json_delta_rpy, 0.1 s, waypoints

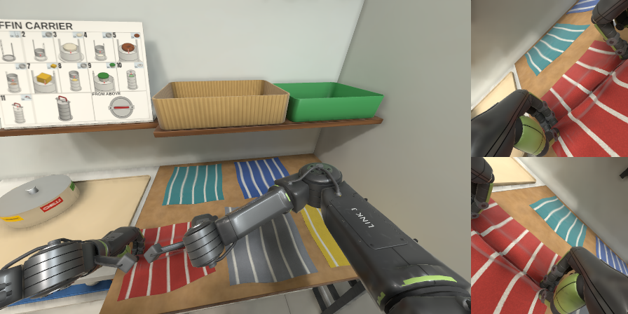R 378 51 795, 2 0 -100, 99 12 2, 0, tips 15 29 123, 22 43 123, 6 42 123, -10 43 56, -22 42 51. L 369 245 793, 1 1 -100, -99 15 -1, 0, tips 18 -36 122, 23 -52 123, 6 -45 124, -10 -43 56, -22 -42 51. Base. Head -9 34. Camera 106 -12 1296, 82 -12 -57, -15 -99 0

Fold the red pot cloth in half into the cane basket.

{"right": {"position": {"x": 1.9, "y": -0.3, "z": 4.0}, "rotation": {"roll": -0.1, "pitch": 0.0, "yaw": -0.1}, "thumb": {"thumb_x": 3.0, "thumb_y": 28.4, "thumb_z": -10.3}, "index": {"index_x": -3.2, "index_y": -10.0, "index_z": -4.8}, "middle": {"middle_x": -2.1, "middle_y": -8.9, "middle_z": -6.7}, "ring": {"ring_x": -0.1, "ring_y": -0.3, "ring_z": 0.2}, "little": {"little_x": 0.6, "little_y": -0.7, "little_z": 0.7}}, "left": {"position": {"x": -0.2, "y": -0.1, "z": 4.0}, "rotation": {"roll": -0.1, "pitch": 0.3, "yaw": 0.0}, "thumb": {"thumb_x": 0.9, "thumb_y": -23.9, "thumb_z": -10.3}, "index": {"index_x": -1.8, "index_y": 8.8, "index_z": -4.0}, "middle": {"middle_x": -2.0, "middle_y": 11.6, "middle_z": -7.1}, "ring": {"ring_x": 0.8, "ring_y": 0.7, "ring_z": 0.5}, "little": {"little_x": 0.6, "little_y": 0.6, "little_z": 0.6}}, "base": {"forward": -0.1, "left": 0.1, "turn_left": 0.0}, "head": {"pan": -0.6, "tilt": 0.0}}
